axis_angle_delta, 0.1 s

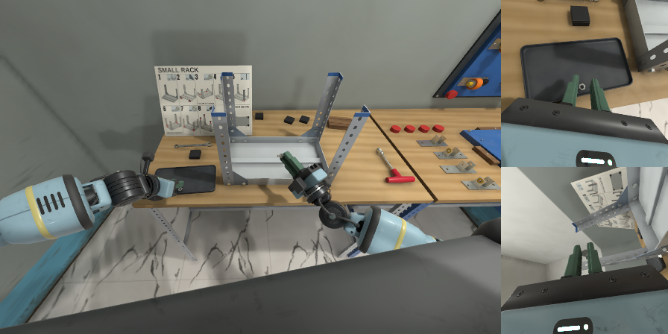R 518 -192 162, 88 41 24, 11 31 -94, 12. L 566 178 51, 58 -31 -75, -46 -89 2, 22. Base. Head -10 49. Camera 140 -13 577, 65 -11 -75, -17 -99 0

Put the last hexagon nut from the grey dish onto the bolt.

right position: 0.0 0.0 0.0; gripper: 0.0
left position: 0.0 0.0 -0.9
base: 0.0 0.0 0.0
head: -0.2 0.0
